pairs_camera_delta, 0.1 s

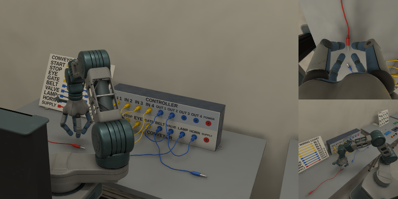R -321 142 1556, -4 92 38, 94 -10 33, 33, tips 0 -26 157, 26 0 157, 0 26 157, -27 0 157. Base. Camera 1625, 5 -92 -38

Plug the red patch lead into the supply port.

position x=-5 y=+6 z=+6 rotation rx=+0.1 ry=-0.2 rz=+0.1 grip=+1 thumb thumb_x=+0 thumb_y=+0 thumb_z=+0 index index_x=+0 index_y=+0 index_z=+0 middle middle_x=+0 middle_y=+0 middle_z=+0 ring ring_x=+0 ring_y=+0 ring_z=+0 | base forward=+0 left=+0 turn_left=+0.0
